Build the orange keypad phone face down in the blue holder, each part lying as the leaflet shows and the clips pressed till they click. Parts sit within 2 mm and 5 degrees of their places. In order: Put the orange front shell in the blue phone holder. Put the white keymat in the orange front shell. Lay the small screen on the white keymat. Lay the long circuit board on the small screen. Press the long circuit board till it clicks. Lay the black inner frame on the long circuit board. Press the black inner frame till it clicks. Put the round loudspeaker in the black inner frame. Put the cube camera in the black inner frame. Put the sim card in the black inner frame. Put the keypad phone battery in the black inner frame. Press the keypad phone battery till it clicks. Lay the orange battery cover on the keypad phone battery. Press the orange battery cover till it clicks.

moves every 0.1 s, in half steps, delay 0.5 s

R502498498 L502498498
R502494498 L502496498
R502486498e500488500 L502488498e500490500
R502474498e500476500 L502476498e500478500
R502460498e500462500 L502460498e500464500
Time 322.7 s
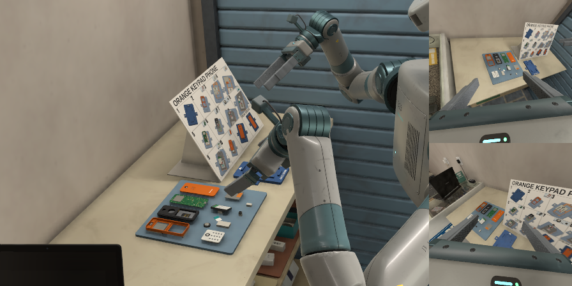C527 R521657640424557468483531594128e608686699 L503653511460566563559465573128e541666408

R504448498e500448502 L504446498e498452502
R504434498e498434506 L504434498e496440502
R504430500e498430506 L504430500e496436504
R502430500e498430504 L502432498e496436502
R502434498e498436502 L502436498e498440502
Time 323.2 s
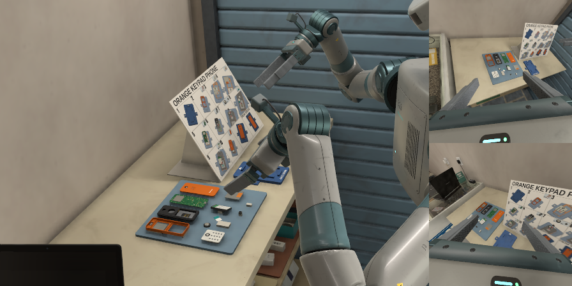C527 R520655640424557468483531594128e608684699 L503652511460566563559465573128e541665408

R502438498e498438500 L502438498e500440500
R502438498e500440500 L502438498e500442500
R502438498e500438500 L502436498e500440500
R502436498e500438500 L502436498e500440500
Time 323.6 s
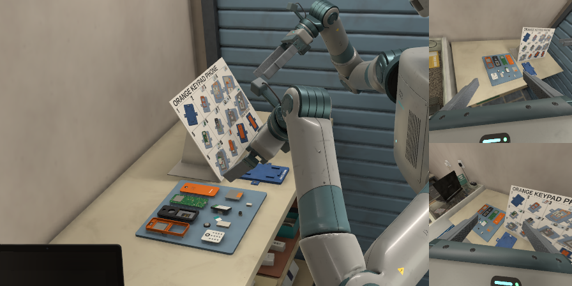C527 R521647640424557468483531594128e608675699 L503643511460566563559465573128e540656408

R502436498e500438500 L502436498e500440500
R504436498e500438500 L502438498e500440500
R504438498e500438500 L502438498e500442500
R504438498e500440500 L502440498e500442500
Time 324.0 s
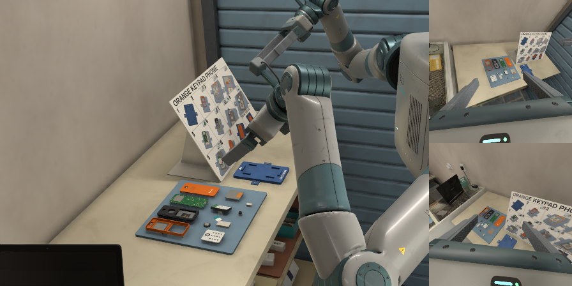C527 R520637640424557468483531594128e607666699 L503633511460566563559465573128e540647408

R502438498e500438500 L504438498e500442500
R502438498e500438500 L504438498e500442500
R502438498e500438500 L504438498e500442500
R502438498e500440500 L502438498e500442500
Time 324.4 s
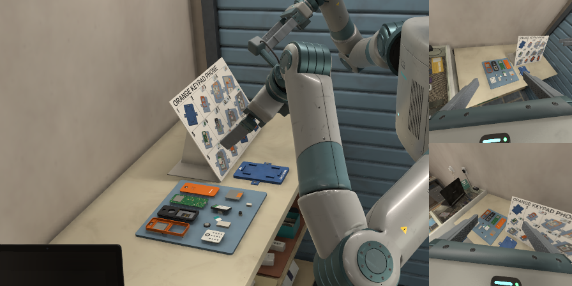C527 R520627640424557468483531594128e607656699 L503623511460566563559465573128e540637408

R502440498e500442498 L502442498e502444500
R504446498e502450496 L502448498e504448498
R504458498e504460496 L502460498e504458498
R504472498e506474498 L504472498
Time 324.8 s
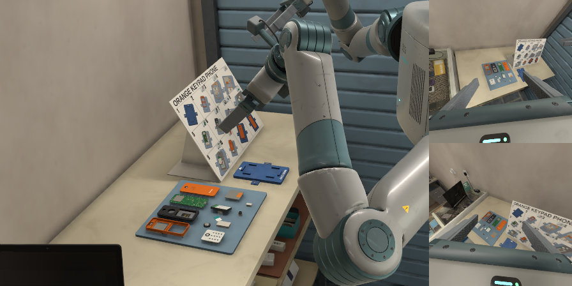C527 R520618640424557468483531594128e608647699 L503614511460566563559465573128e540628408

Re504486500
hold
hold
hold
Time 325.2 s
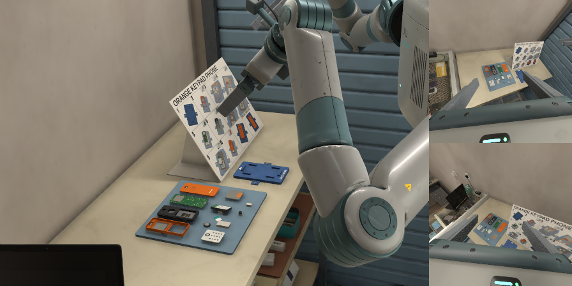C527 R520609640424557468483531594128e608638699 L503605511460566563559465573128e540619408

B499501502
B491503511
B477508526
B462513543
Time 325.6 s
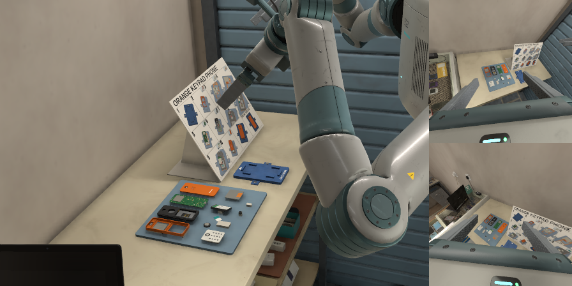C527 R521606640424557468483531594128e608635699 L503602511460566563559465573128e541615408

B451517556
B445518562
B446518561
B453515553
L488502510 B465511541
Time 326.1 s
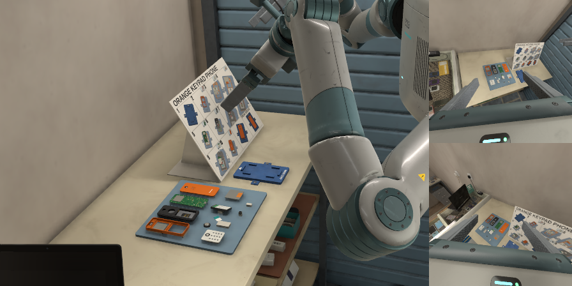C527 R519607636426557465480532593128e607635696 L506603507459567562556465575128e550615403

B480506524
hold
hold
hold
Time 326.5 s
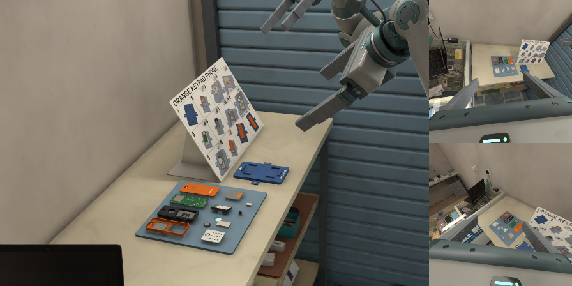C527 R529605612431556455467531589128e603635684 L535602482449566555545465582128e596615385

hold
hold
hold
hold
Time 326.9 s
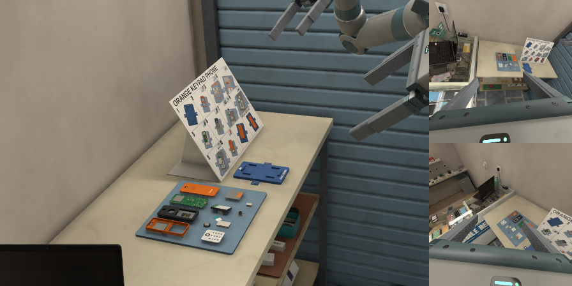C527 R535606598436557448458531585128e602635679 L554602469444566550536465587128e618615381

hold
hold
R502498498
R506500490500496500500
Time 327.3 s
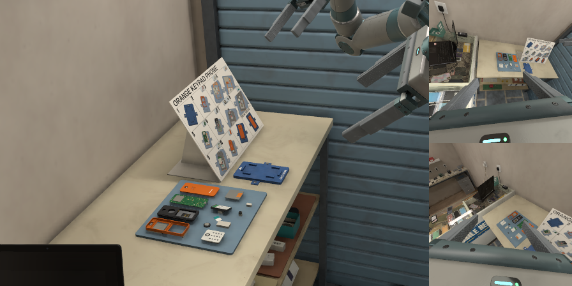C527 R532606598436557448458531585128e601635679 L551602470445567550536465587128e617615380

R509504478498490498500
R508510460494482494500
R506516444490474490500e496488504 L504498498
R509522426489466486500e494482506
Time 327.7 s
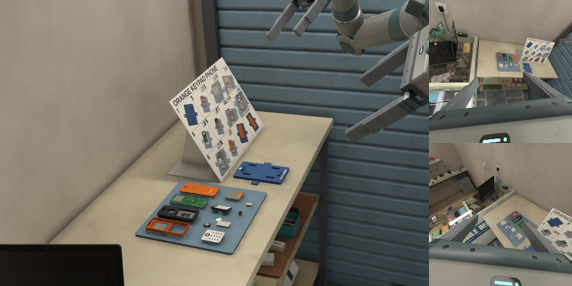C527 R533606598436557448458531585128e602635679 L552602470444566550536465587128e617615380

R513526414483460481500e494478508
R516528407479458479500e490478506
R516528403471458477500e492480506
R512528402465462475500e494480506
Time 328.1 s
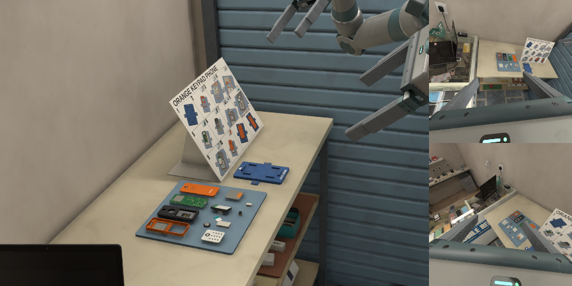C527 R534607597438557446456532584128e601635679 L553602470444566550536465587128e617615380

R506530406461468470500e492478506
R495532416457476468500e492476506
R481538427457484466500e490476506
R466546441457496466500e494478506
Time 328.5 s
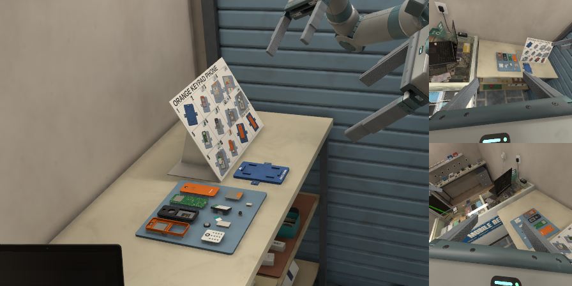C527 R535611584456557430444543571128e600632680 L552602470444566550536465587128e617615380

R450556456459506466500e494476506
R437570473465516467500e496474508
R428582489471524469500e496478506
R426594505479530469500e496478506
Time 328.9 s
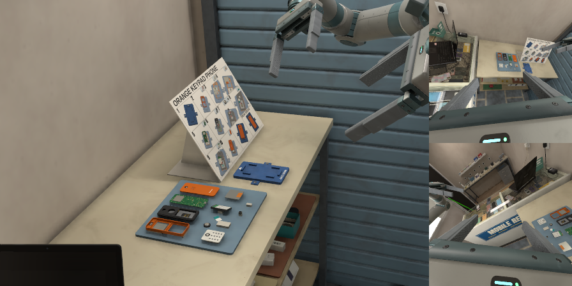C527 R536616569479547414440563549128e599628681 L553602470444566550536465587128e617615380

R427602517485534473500e498480506
R433604527491534476500e498480506
R443600532497532480500e498482504
R455588532501528484500e498482504
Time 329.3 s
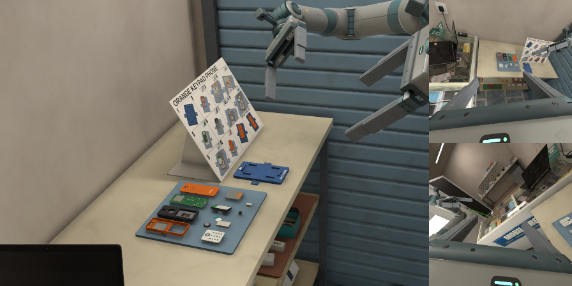C527 R529624561487530406453582533128e598624681 L552602470444566550536465587128e617615380

R467570529502522488500e496486502
R479550521502516492500
R489528514
hold
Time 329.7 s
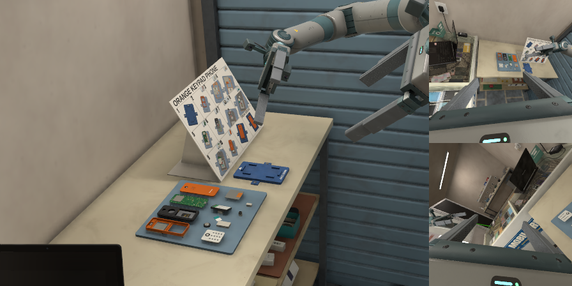C527 R518639562476523406471591529128e598622682 L553602470444566550536465587128e617615380

hold
hold
hold
hold
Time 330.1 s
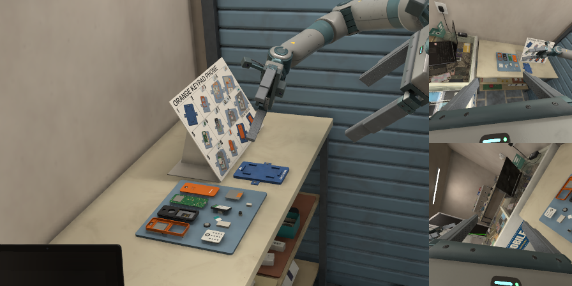C527 R511650566467525409481593532128e598620683 L553602470444566550536465587128e618615380

hold
R506496498
R508494498
hold
hold
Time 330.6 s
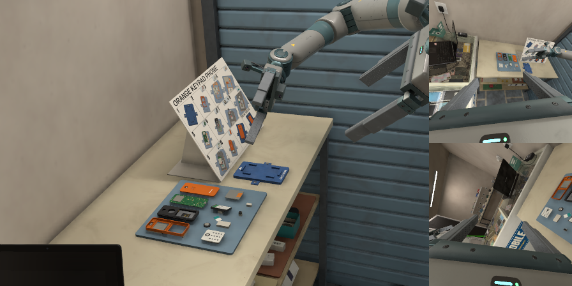C527 R510653568465526410484593533128e598620683 L553602470444566550536465587128e617615380

hold
hold
hold
R502498500
R498496500500502500500
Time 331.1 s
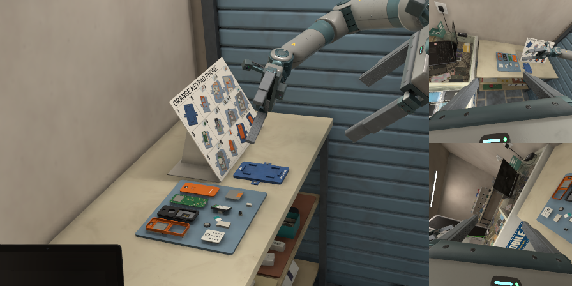C527 R511652567465526410483593533128e598619683 L552602470444566550536465587128e617615380

R490494498498506502500
R482492497494510502500e492510494
R472490497492512504500e490516492
R462490496488516504500e488522490
R454492496488520504500e487528485
R446494496486524503500e485534483
R438496498486528503500e481538479
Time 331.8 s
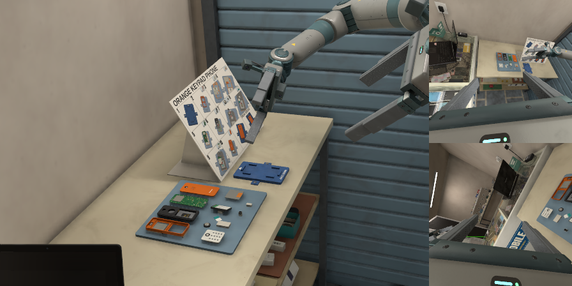C527 R510652567463525410484593533128e598619683 L553602470444566550536465587128e617615380

R430500497486530501500e477540477
R426506497488532500500e471542471
R422514495490534498500
R420524493492536496500
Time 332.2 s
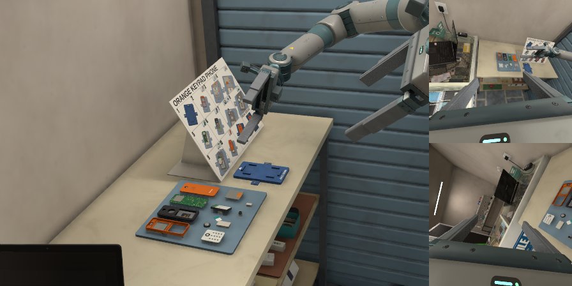C527 R503651567456519412485595529128e596622682 L552602470444566550536465587128e617615380

R420534491496538494500e456544458
R422544487500538492500e450544454
R427556483504536488500e444542448
R433568475511534484500e436536443
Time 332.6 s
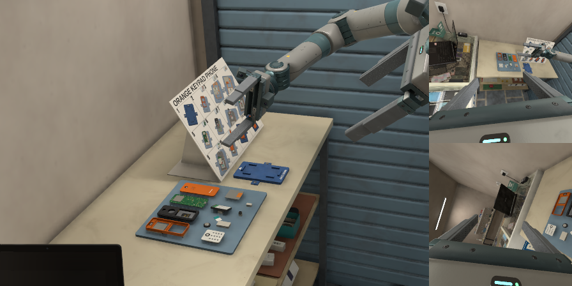C527 R492651566442513419488596524128e593628679 L553602470444566550536465587128e617615380

R441576470515532481500e432530439
R451582462521528477500e427524435
R462588458527524475500
R474590455533520473500
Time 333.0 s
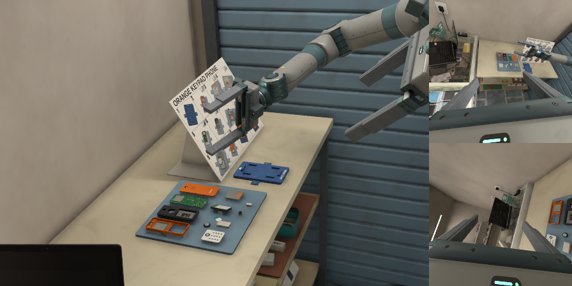C527 R480657565428513431496597523128e588634673 L552602470444566550536465587128e617615380

R486590453537516471500
R496588454543512470500e417492425
R506584458547508470500e417484425
R516576463549502470500e417474425
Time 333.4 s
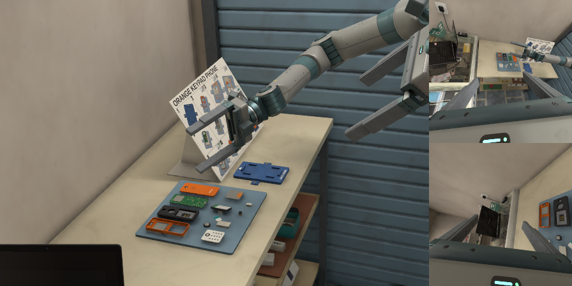C527 R470669560420525446510595529128e578640664 L552602470444566550536465587128e617615380

R523568469553500472500e419468425
R527558479555496472500e423464425
R531548487555494474500e427460425
R532536497555494474500e433456429
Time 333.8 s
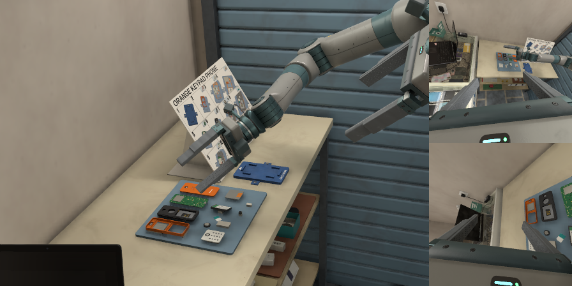C527 R467683553421546459526585545128e567641654 L553602470444566550536465587128e617615380

R532526507555492476500e439454433
R531516515553492478500e444452438
R531506519551492480500e450452442
R527500523547492482500e456452446
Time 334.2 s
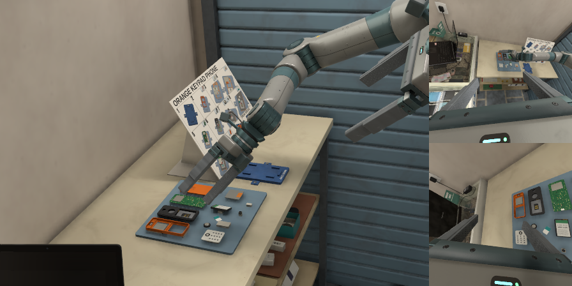C527 R470694549429566475537565566128e554637643 L553602469444566550536465587128e617615380

R525494527545494484500e462456450
R521490529541494486500e466458455
R519486527535496487500e472464461
R515484525528496489500e477468467
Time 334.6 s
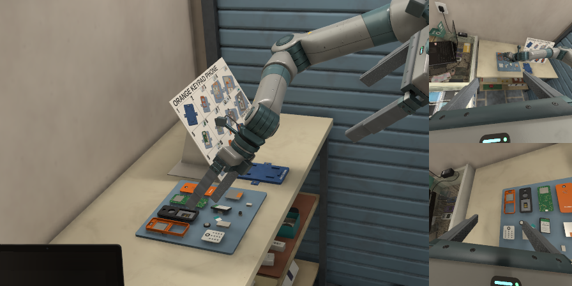C527 R474699549439579493541538583128e545630633 L553602469444566550536465587128e617615380

R511486518522498491500e483476473
R509488516516498493500e487480479
R506492510510498496500e492490488
hold
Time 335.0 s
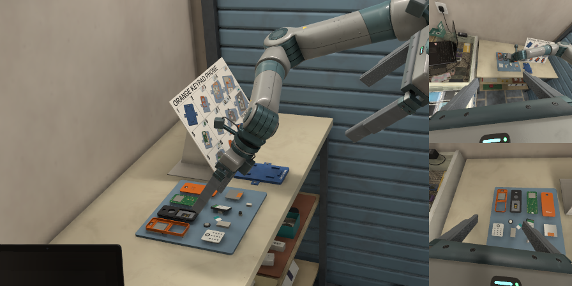C527 R478698553446583510540515591128e539623626 L553602469444566550536465587128e618615380

hold
hold
hold
hold
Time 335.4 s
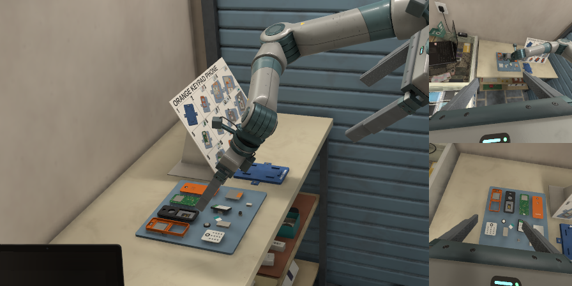C527 R479696556449584519539502592128e536619623 L553602469444566550536465587128e618615380

hold
R500498502
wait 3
R488504504500500500460
R470512505500500500460
R438526510500500500460
R409538512500500500471
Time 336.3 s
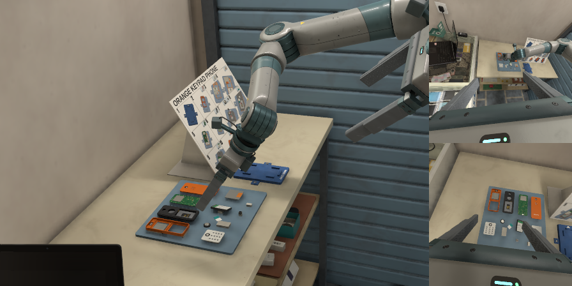C527 R479696556450584520538500593128e536618622 L553602469444566550536465587128e618615380

R387550516
R377558519
R383566517500500502500
R397570518
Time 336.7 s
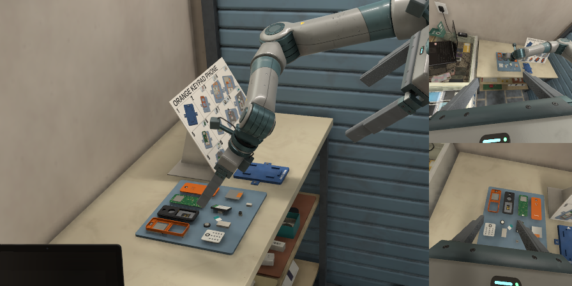C527 R477697557450584520538500592088e536618622 L553602469444566550536465587128e618615380

R421564513
R444552510
R468532507
hold
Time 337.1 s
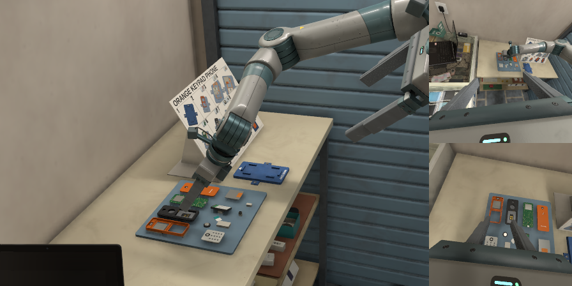C527 R464703558451584521538500592059e535621616 L553602469444566550536465587128e618615380

R496504502
hold
hold
hold
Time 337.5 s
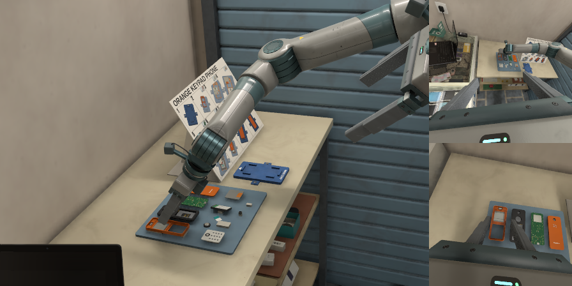C527 R448714561451584521539499592059e534626607 L552602469444566550536465587128e617615380

hold
hold
hold
hold
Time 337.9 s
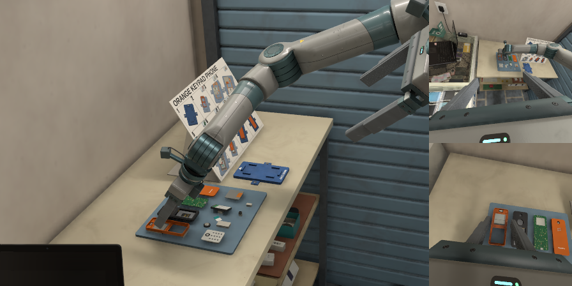C527 R445716561450584521538500592059e534627605 L553602469444566550536465587128e618615380

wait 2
R502508500
R502516500
R502524500
R502526502
R502524500
R502520500
R502514500
hold
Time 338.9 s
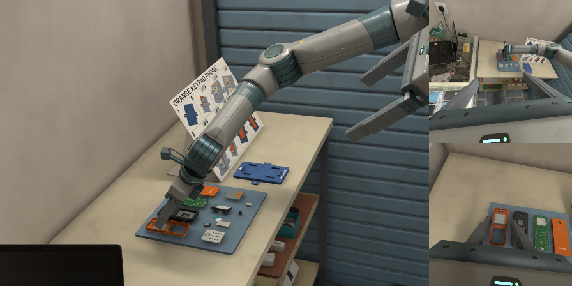C527 R445718561450584521538500592059e534628605 L553602469444566550536465587128e618615380

hold
hold
R502498500500500500486
hold
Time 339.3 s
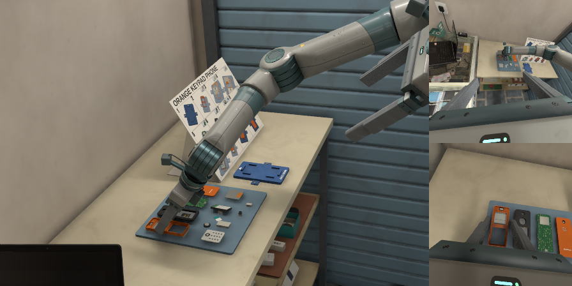C527 R445721561450584521538500592059e535630603 L553602469444566550536465587128e618615380

hold
hold
R502496502500500500494
hold
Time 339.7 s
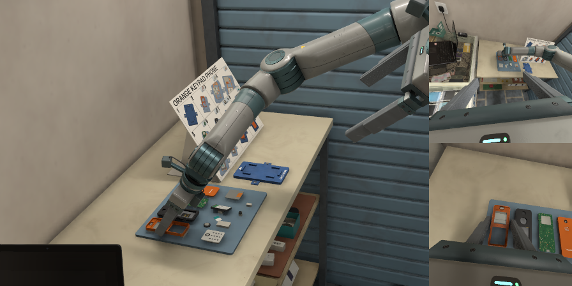C527 R445723561450584521538500592059e535631602 L553602469444566550536465587128e618615380

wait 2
R502482500
R504464502
R510436508e489462524
R521420519
R546432546
R575458575
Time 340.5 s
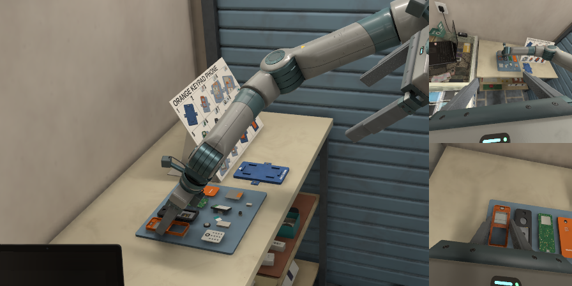C527 R445723561450584521538500592049e535631602 L553602469444566550536465587128e618615380

R596482596
R608494606
R612498611
R612498611500502498500
